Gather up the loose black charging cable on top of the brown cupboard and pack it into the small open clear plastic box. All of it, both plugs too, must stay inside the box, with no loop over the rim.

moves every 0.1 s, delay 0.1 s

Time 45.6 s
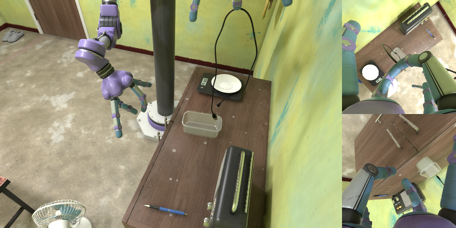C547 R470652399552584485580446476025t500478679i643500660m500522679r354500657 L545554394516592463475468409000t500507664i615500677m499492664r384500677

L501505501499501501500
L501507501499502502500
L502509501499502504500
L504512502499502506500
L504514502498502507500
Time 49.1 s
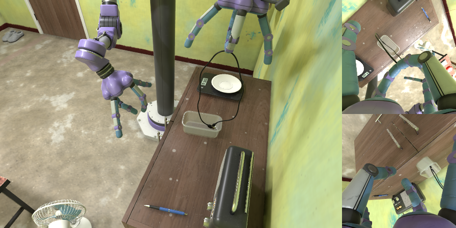C547 R470652399552584485581446476025t500478679i643500660m500522679r354500657 L543581388485596477482474405000t500507664i615500677m499492664r384500677

L491495496501500500500
L488497497502500499500
L486499498503501499500
L483500500504501499500
L482501502504501498500
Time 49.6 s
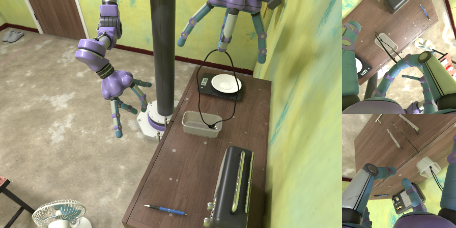C547 R470652399552584485581446476025t500478679i643500660m500522679r354500657 L537579387486597481481478404000t500507664i615500677m499492664r384500677

L481501504505501498500
L481502505505500499500
L482503505504500499500
L481504506504500499500
L482504506503500499500
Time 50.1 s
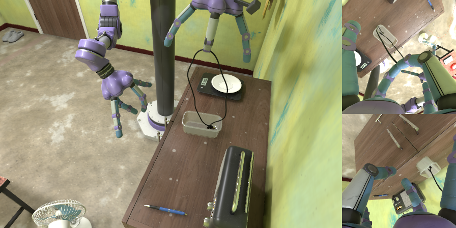C547 R470652399552584485581446476025t500478679i643500660m500522679r354500657 L527581390489599489479487403000t500507664i615500677m499492664r384500677

L483504505503501499500
L485506505503501498500
L489508504502500498500
L493511503501500498500
L497511501501500499500
